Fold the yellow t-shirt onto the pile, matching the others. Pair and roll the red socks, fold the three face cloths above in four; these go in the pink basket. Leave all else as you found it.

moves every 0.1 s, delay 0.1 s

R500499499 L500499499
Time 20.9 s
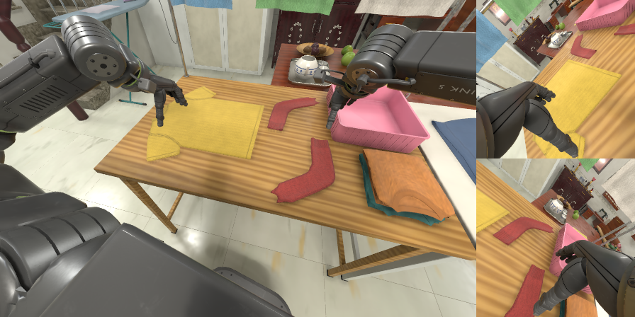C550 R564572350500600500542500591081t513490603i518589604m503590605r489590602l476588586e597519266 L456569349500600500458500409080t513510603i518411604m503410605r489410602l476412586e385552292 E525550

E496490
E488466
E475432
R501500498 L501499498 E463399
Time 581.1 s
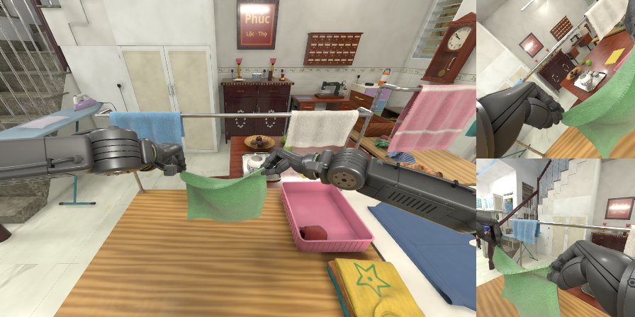C532 R517571350426567506475464590000t514535603i519544606m504543608r489538602l477540592e614558279 L460570349507595531481531407000t512461603i519454607m504465603r489462602l476460592e388528272 E500532

hold
hold
hold
hold
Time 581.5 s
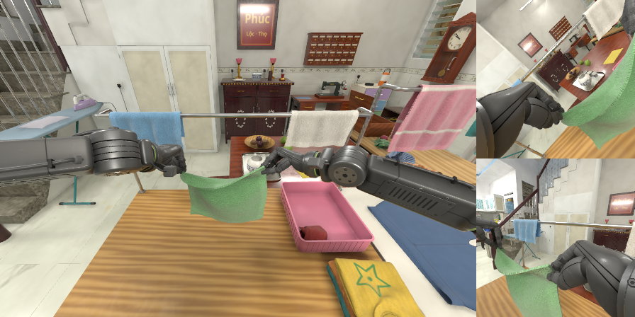C532 R518570350426567504475466591000t514535603i519544606m504543608r489538602l477540592e614557279 L460570349507595530481531407000t512461603i519454607m504465603r489462602l476460592e388528272 E500532

hold
hold
R499500498 L499499499
hold
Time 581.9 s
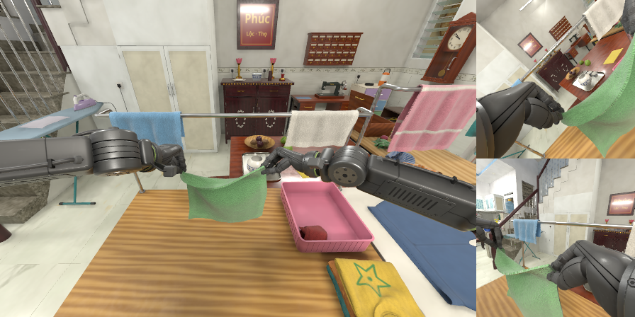C532 R518570350426567504475466591000t514535603i519544606m504543608r489538602l477540592e614557279 L460570349507595530481531407000t512461603i519454607m504465603r489462602l476460592e388528272 E500532

hold
hold
hold
R499501498 L500501499
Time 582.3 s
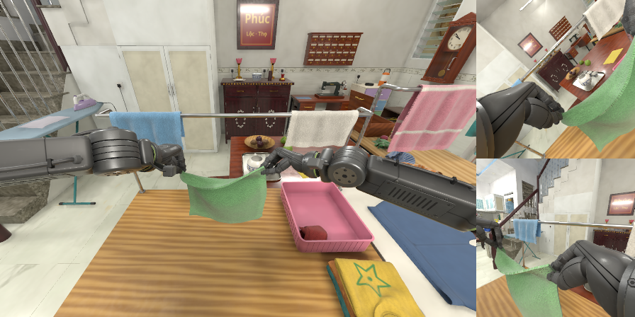C532 R517571349426567504475466591000t514535603i519544606m504543608r489538602l477540592e614558279 L459570349507595530481531407000t512461603i519454607m504465603r489462602l476460592e388528272 E500532

R499506498e499505501 L500507499e501507501
R499515498e499514501 L500516499e501516501
R500525499e499524501 L500525498e501525501
R500532499e499530501 L500531499e500530501
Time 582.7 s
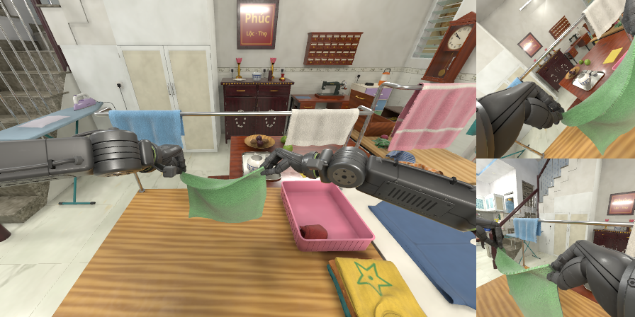C532 R517571349426567504475466591000t514535603i519544606m504543608r489538602l477540592e614556279 L459571349507595530481531407000t512461603i519454607m504465603r489462602l476460592e388527272 E500532

R500534499e499533501 L500534499e500532502
R500532499e499531501 L500533499e500531502
R500526499e499528501 L500526498e500528500
Re499521501 L500516498e501520499
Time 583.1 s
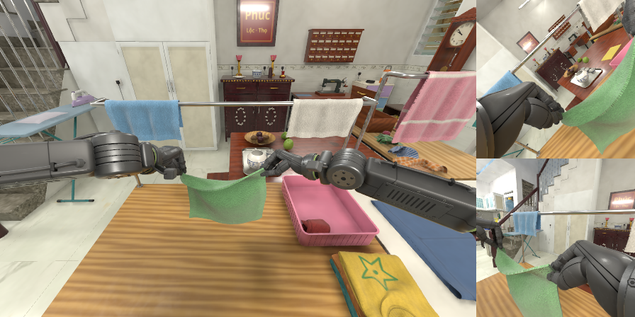C532 R517572349426567504475466591000t514535603i519544606m504543608r489538602l477540592e614557279 L459572349507595530481531407000t512461603i519454607m504465603r489462602l476460592e388528273 E500532

R500508498
hold
hold
hold
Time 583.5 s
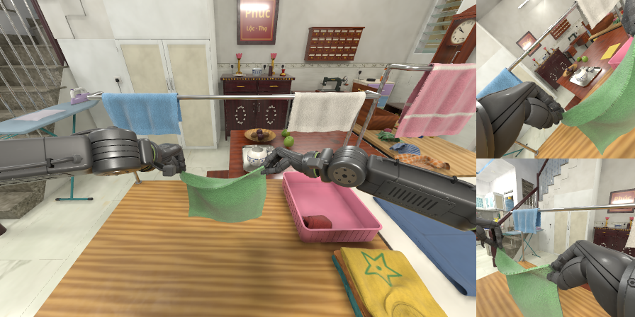C532 R517570349426567504475466591000t514535603i519544606m504543608r489538602l477540592e614557279 L459570349507595530481531407000t512461603i519454607m504465603r489462602l476460592e388528272 E500532

hold
hold
hold
hold
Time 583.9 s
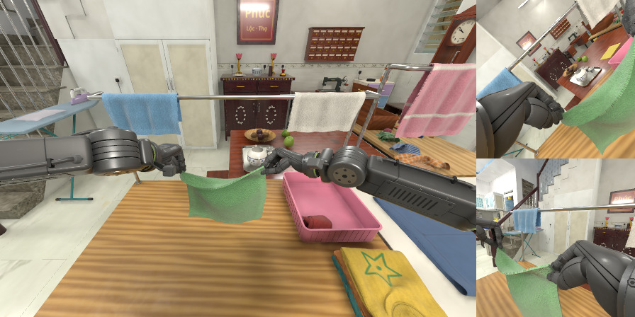C532 R517570349426567504475466591000t514535603i519544606m504543608r489538602l477540592e614557279 L459570349507595530481531407000t512461603i519454607m504465603r489462602l476460592e388528272 E500532

hold
hold
hold
R500501499 L499502499
R501503499 L499504499
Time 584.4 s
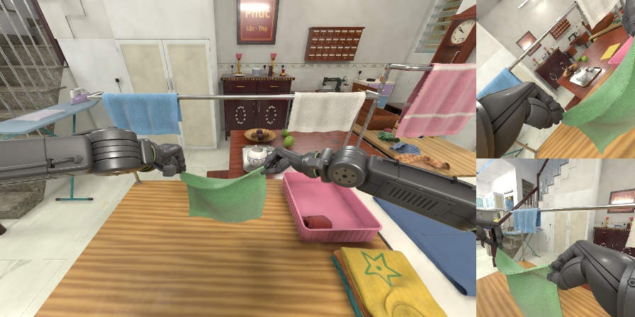C532 R517570349426567504475466591000t514535603i519544606m504543608r489538602l477540592e614557279 L459570349507595530481531407000t512461603i519454607m504465603r489462602l476460592e388528272 E500532

R501506499 L498508499
R502509499 L498510499
R502510498 L497513499
R503511498500500501500 L498513499
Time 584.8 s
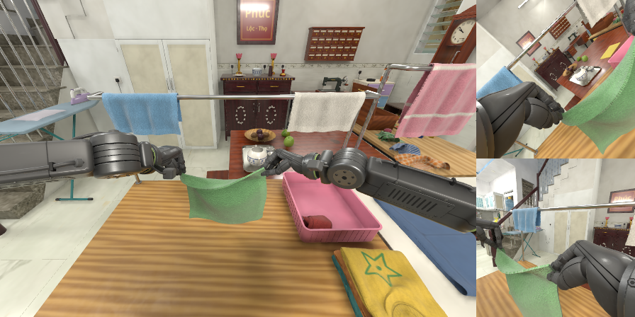C532 R518572349426567504475466591000t514535603i519544606m504543608r489538602l477540592e614558279 L459572349507595530481531407000t512461603i519454607m504465603r489462602l476460592e388529272 E500532

R503511498 L498514499
R503511498 L498514499
R502510498 L498512499
R501508498 L498509499
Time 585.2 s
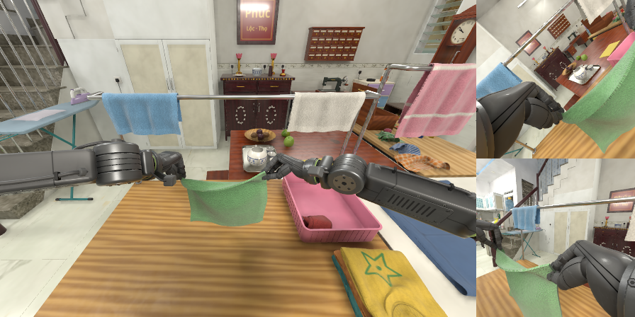C532 R519575349425566504475466591000t514535603i519544606m504543608r489538602l477540592e615559278 L458576349507595530481531407000t512461603i519454607m504465603r489462602l476460592e387531273 E500532

R501505499
L499502499
hold
hold
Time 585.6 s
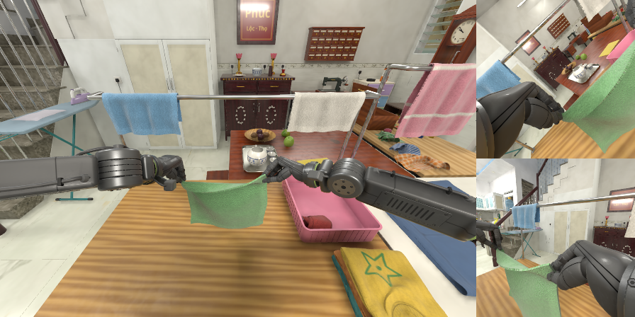C532 R519578349425566504475466591000t514535603i519544606m504543608r489538602l477540592e615560278 L458579349507595530481531407000t512461603i519454607m504465603r489462602l476460592e387533273 E500532

hold
hold
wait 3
R499500498 L500501498
R499504496 L500505497500500501500
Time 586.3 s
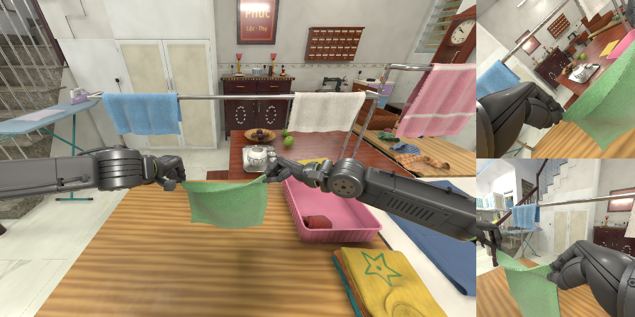C532 R519578349425566504475466591000t514535603i519544606m504543608r489538602l477540592e615560278 L458579349507595530481531407000t512461603i519454607m504465603r489462602l476460592e387533273 E500532

R499509495 L500511495
R500516495500501499500 L499518495
R500521496499501499500 L500523496499500501500e501507506
R500522502498501498500 L500524502498500501500e504505509
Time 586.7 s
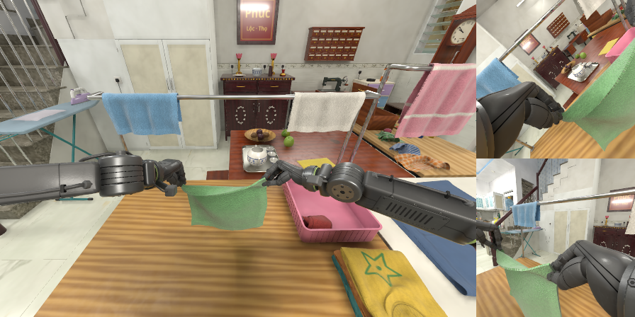C532 R519581348425566504475466591000t514535603i519544606m504543608r489538602l477540592e615561277 L458583348506595530480531407000t512461603i519454607m504465603r489462602l476460592e386534274 E500532

R500522509497500499500 L500523509497500501500
R500520518497500499500 L500520519497500501500
R500518525497500499500 L500518526496500501500
R500518529497500499500 L500517529
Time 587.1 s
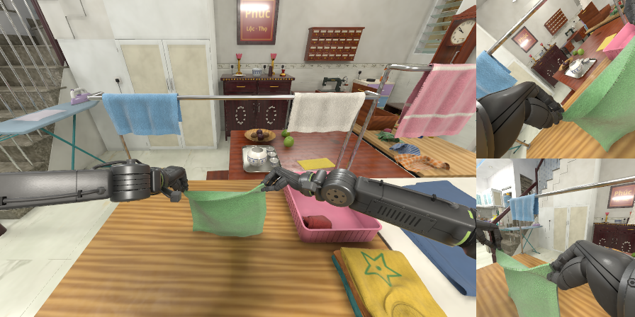C532 R519588352426567502475469592000t514535603i519544606m504543608r489538602l477540592e614563279 L458590351505596527480527406000t512461603i519454607m504465603r489462602l476460592e388536277 E500532

R500517530497500499500e483506519 L499517530497500501500
R500518528497500499500 L499517528
R500519526 L499518526498500500500
R501520525 L500519525e516505518
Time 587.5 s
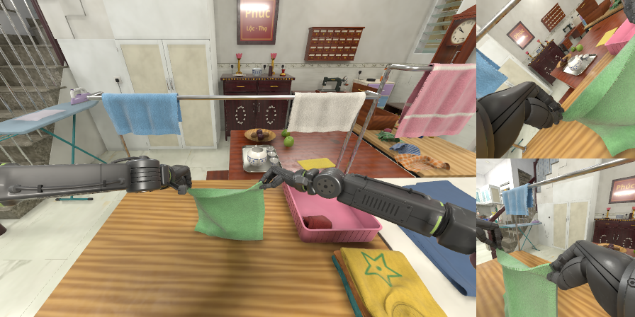C532 R519594361427568500474473593000t514535603i519544606m504543608r489538602l477540592e609565284 L457595360504597524480524405000t512461603i519454607m504465603r489462602l476460592e392537282 E500532

R500520524499501499500 L500520524499500500500e517506518
R500520524498501499500 L500520524499500501500
R500521524 L500520524
R500521524 L499520524499500501500
